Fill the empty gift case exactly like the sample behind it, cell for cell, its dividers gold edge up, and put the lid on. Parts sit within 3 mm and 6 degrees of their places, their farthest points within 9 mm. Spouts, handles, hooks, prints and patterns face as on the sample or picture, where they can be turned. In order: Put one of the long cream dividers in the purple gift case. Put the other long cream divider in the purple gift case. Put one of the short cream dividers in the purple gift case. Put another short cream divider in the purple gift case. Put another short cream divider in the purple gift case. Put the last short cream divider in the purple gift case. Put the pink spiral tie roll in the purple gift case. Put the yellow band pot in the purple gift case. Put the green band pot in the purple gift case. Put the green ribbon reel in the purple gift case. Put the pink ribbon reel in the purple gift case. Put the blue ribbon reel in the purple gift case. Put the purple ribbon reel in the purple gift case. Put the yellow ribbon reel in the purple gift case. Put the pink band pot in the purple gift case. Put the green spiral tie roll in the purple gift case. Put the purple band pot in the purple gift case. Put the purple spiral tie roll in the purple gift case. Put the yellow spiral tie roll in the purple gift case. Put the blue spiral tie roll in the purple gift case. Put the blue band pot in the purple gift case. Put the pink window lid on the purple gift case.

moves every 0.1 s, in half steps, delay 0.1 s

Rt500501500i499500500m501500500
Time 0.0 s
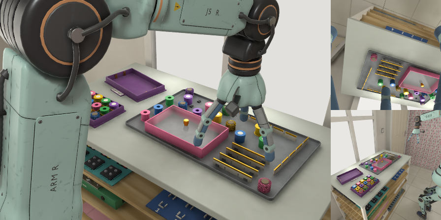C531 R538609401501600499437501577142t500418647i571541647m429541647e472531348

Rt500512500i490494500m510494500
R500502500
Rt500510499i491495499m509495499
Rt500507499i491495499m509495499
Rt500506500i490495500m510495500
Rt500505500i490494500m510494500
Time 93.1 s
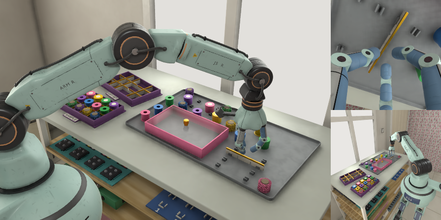C531 R563671473500600500567500574022t500481647i516509647m483510647e482582461

hold
hold
R500506500
R500514500
R500522500
R500528500
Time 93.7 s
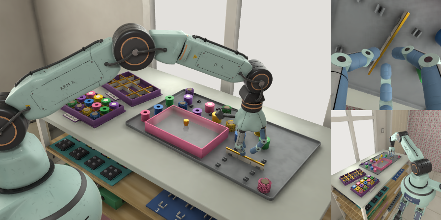C531 R563672473500600500567500574022t500481647i516509647m483510647e482582461

R500526500
R500516500
R500508500
hold
hold
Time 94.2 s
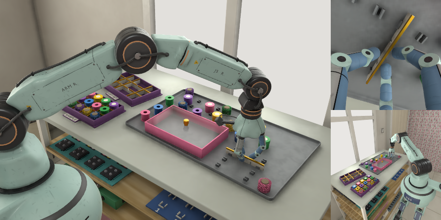C531 R563677473500600500567500574022t500481647i516509647m483510647e483584462

hold
Rt500505500i496497500m505497500
hold
Rt500505500i496497500m505497500
Rt500505500i495498500m505497500
Rt500505500i495498500m505497500
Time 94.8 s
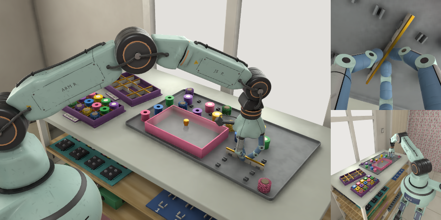C531 R563677473500600500567500574011t500487647i512507647m488507647e483584462

Rt500505500i495498500m505497500
Rt500500499i495497499m506496499
Rt500505497i494496496m507495496
Rt500516491i483489488m518489487
Rt500525485i475484478m526484477
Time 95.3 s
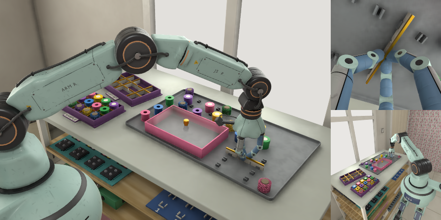C531 R563677473500600500567500574001t500490646i506504646m494504647e483584462

R500494500t500527482i472483475m528482473
R500484500
R500468502500496500500t500525483i472483475m527482475
R497448505500492500500
R486434517500486500500
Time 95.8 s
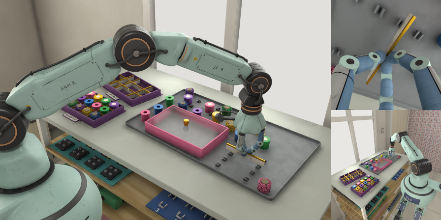C531 R563670474500600500564500576000t500492646i505504645m495504646e481581462

R471432537500480500500
R454444557500476500500
R441466573500476500500
R435486582500474502500
R434496584500474502500
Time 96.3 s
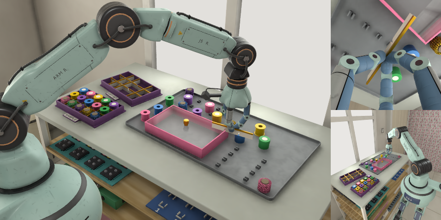C531 R552659487501600500549500587000t500492646i505504645m495504646e473570467

R432500583500474502500
R432500583502474500500
R434500584502474500500m526481475
R434500586500474500500
R432500585500474502500
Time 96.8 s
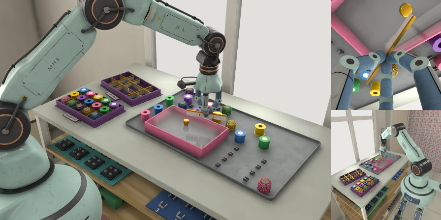C531 R533659510500600500526500597000t500491646i505504645m495504646e461562479

R432498583502474500500
R432500583502474500500
R432500583500472500500
R432500583500472502500
R434500584500474502500
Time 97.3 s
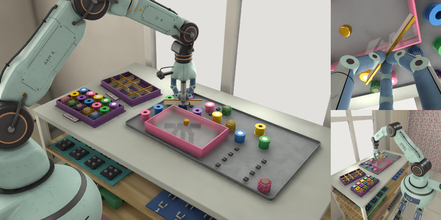C531 R515659533500600500500500600000t500491646i505504645m495504646e450559489

R434500584502474500500
R432500583502474500500
R433498581500474500500t501525483m525480475
R432500585500474500500
R432502585502474500500
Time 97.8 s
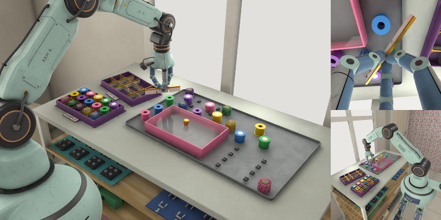C531 R496658556500600499475501597000t500491646i505504645m495504646e441561499

R433500581502474502500
R433502579500474502500
R433506581500474500500
R435510582502474500500
R435516582502474500500
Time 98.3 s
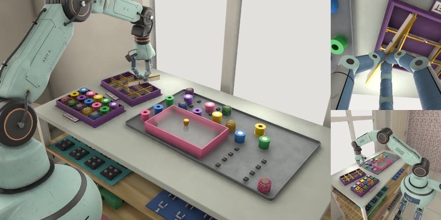C531 R478659579500600499452501588000t500491646i505504645m495504646e433568510

R443526571502476500500
R455534556502480500500
R469534538502486500500
R486528517
R495520505500498500500
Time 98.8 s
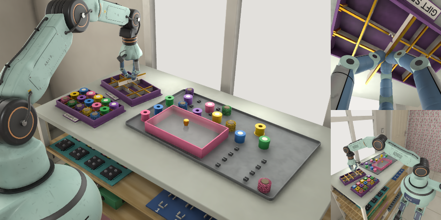C531 R465667594500600500437500578000t500491646i505504645m495504646e428580520

Rt501525483m525479476
hold
hold
R502504498502498498500
R504508499503496497500t501525482
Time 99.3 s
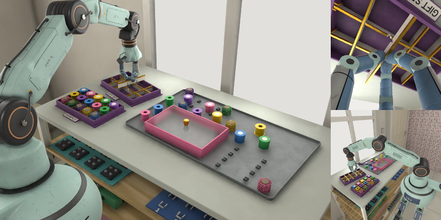C531 R465668594500600500437500577000t500491646i505504645m495504646e428581520

R504510499503498495500t501525482
R502510498t501525483m524479476
R500510498500500498500t501525483
R500508500t501525483
R498506500500500498500t501525483
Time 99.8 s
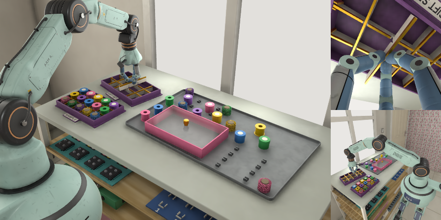C531 R466671594503600502435501576000t500491646i505504645m495504646e428579520

R497504497t501525483
R498502498500500500500t501525483
R500502500497500503500t501525483
R502504500t501525483
R502506500497500503500t502525483
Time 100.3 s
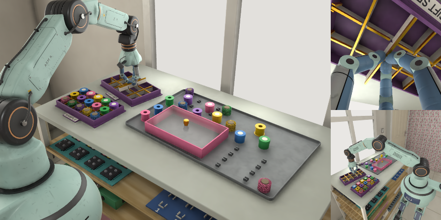C531 R466672594502600501436501576000t500491646i505504645m494504646e428580520

Rt502525483
Rt502525483m524478476
Rt502525483
Rt502525483
R500500500t502526483
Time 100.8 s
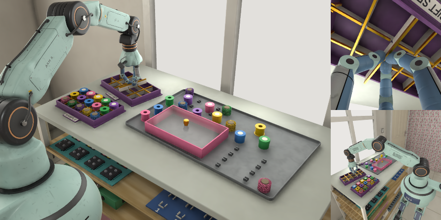C531 R466673594501600500436501576000t500491646i505504645m494503646e428582521

R500496500t502526483
R500490500t502526483
R500484500t502526483
R500484500t502526483
R500488500t502526482
R500490500t502526482
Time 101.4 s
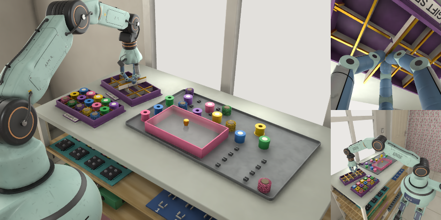C531 R466670594501600500436501576000t500491646i505504645m494503646e428580520

Rt502526482
Rt502526482
Rt502526482
Rt502526482
Rt502526482
R500504502502496498500t502526482
R500508502503492497500t502526482
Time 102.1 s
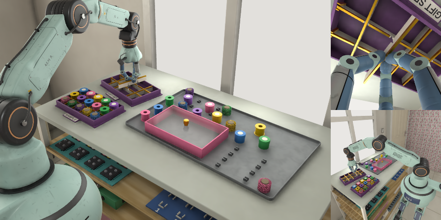C531 R466669594501600500436501576000t500491646i505504645m494503646e428580520

R500508500503492497500t502526482
R500508500502494498500t502526482
R500508500t502526482
R500510500t502526482
R498506500500500498500t502526482m523478476
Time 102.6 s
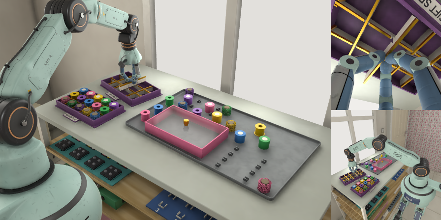C531 R466671594503600502431501573000t500491646i505504645m494503646e427579520

R497504497t502526482
R498502498500500500500t502526482
R500504500499500504500t502526482
R502504500497500503500t502526482
R502504500497500503500t502526482
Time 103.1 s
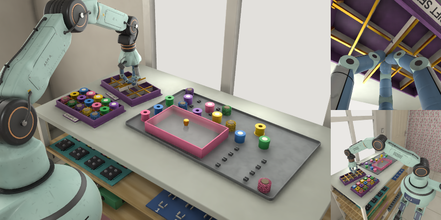C531 R465672594503600502431500573000t500491646i504504645m494503646e427579520

Rt502526482
R500502500t502526482m523479477
Rt502526482
Rt502526482
Rt502526482
R500506500500498500500t502526482
R500510500500494500500t502526482
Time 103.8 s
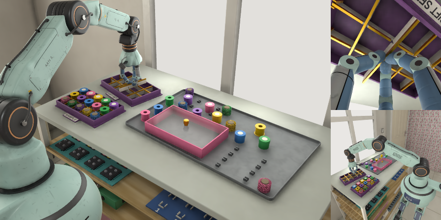C531 R466673594501600501431500573000t500491646i504504645m494503646e428581521

R500516500t502526482
R500518500t502526482
R500520500t502526482
R500520500t502526482
R500514500t502526482
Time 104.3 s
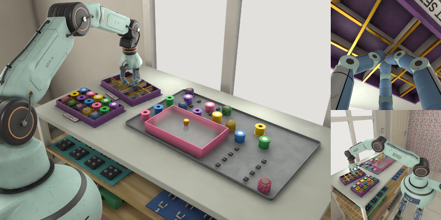C531 R466676594501600501429500571000t500491646i504504645m494503646e429583521

Rt502526482
R500502500t502526482
R500502500498500500500t502526482
R500500500t502526482
Rt502526482m523479478
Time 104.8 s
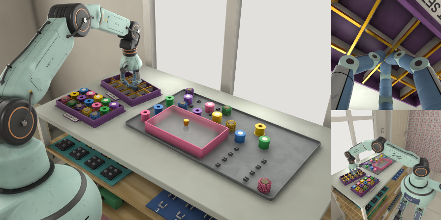C531 R466678594501600500429501571000t500491646i504504645m494503646e429583522

Rt502526482
Rt502526482i474482475
Rt501510493i491494494m507494495
Rt500491498i504502503m500501500
Ri505503504
Rt500491497i503502502
Rt500494501i500501500
Rt500500502i499499499m501499500
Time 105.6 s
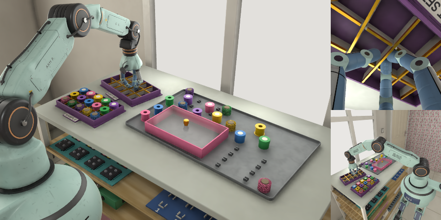C531 R466677594501600500429501571008t500481643i507506647m493505647e429583522

Rt500503503i497498498
Ri496497497
Ri498498499
Ri500499500
hold
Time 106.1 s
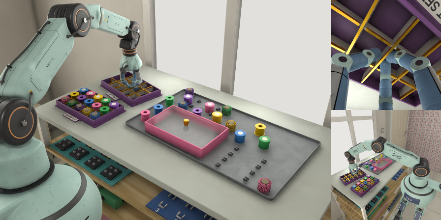C531 R466678594501600500429501571006t500483646i506505646m492504647e429583522

Rt500499500
Ri500499500
hold
R498498502
R498494502
R498486502
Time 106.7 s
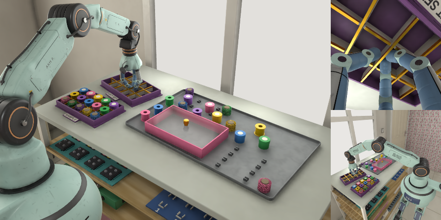C531 R465677594501600500429501571007t500483646i507504647m493504647e429583522

R500480500
R500486500
R500494500
hold
hold
R500490500t500499501i509505500m491506500
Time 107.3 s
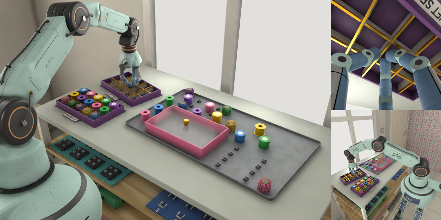C531 R465674594501600500429501571007t500483646i507504647m493504647e428582521

R502478498t500488501i519511500m481511500
R509462488t500488500
R518452473
R536452451
R549466429500502500500
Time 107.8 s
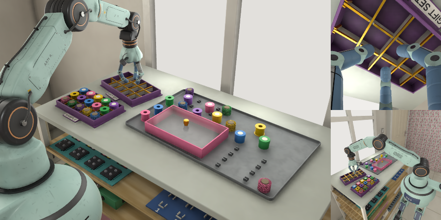C531 R467666591502600500429501571041t500471647i524514647m476514647e428577518

R558482417
R560494413
R560500415
R560500415498502500500
R563500412
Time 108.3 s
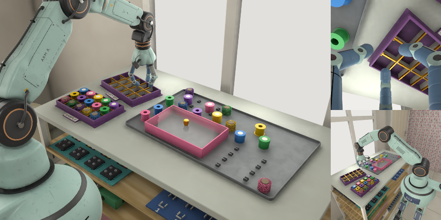C531 R482662569501600501430500571044t500470646i526515647m474515647e433564507

R561500411500502500500
R560500413
R560500413498502500500
R560500413
R560500413
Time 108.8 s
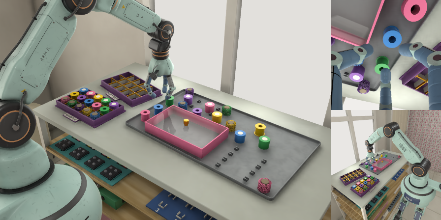C531 R500662543501600501431500573044t500470646i526515647m474515647e442557494

R561500411500502500500
R560500413
R560500413
R560500413498502500500
R560500415
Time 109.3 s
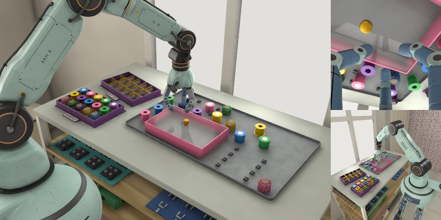C531 R516662521500600501432500573044t500470646i526515647m474515647e450556485

R560500413
R561500411500502500500
R558502413
R560500413
R558500413498502500500
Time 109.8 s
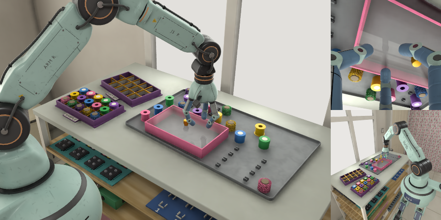C531 R532662497500600501433499574044t500470646i526515647m474515647e460558474

R560500413
R560502413
R558502413
R558500413500502500500
R560500415
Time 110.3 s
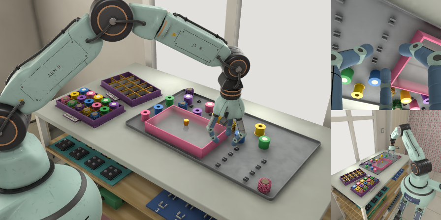C531 R549662473499600500434499575044t500470646i526515647m474515647e471565462

R560504413498502498500
R558508415
R555512418
R549518429500502500500
R537522445
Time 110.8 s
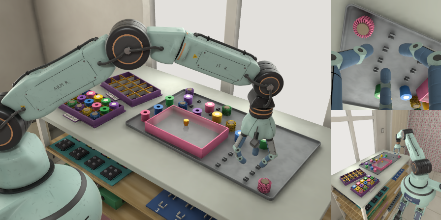C531 R566664447500600500435500576044t500470646i526515647m474515647e484581447

R522522466
R512518484
R505510495
hold
hold
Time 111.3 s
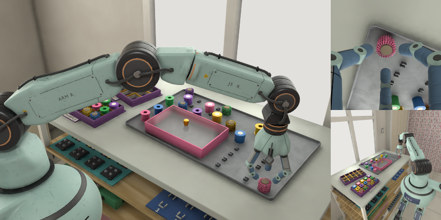C531 R571668441500600500436499577044t500470646i526515647m474515647e487587443

hold
hold
R498506500
R498512500
R500520502
R500526502
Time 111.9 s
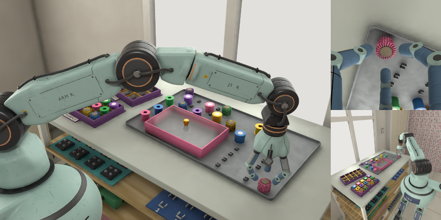C531 R571670441500600500436500577044t500470646i526515647m474515647e487587444

R500522500
R500516500
hold
hold
hold
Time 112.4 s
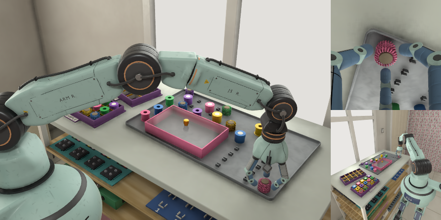C531 R571674441500600500436500576044t500470646i526515647m474515647e487589444

Rt500505500i495497500m505497500
hold
Rt500505500i495497500m505497500
Rt500505500i495497500m505497500
Rt500501500i498499499m503499499
Rt500503499i495497498m506497498
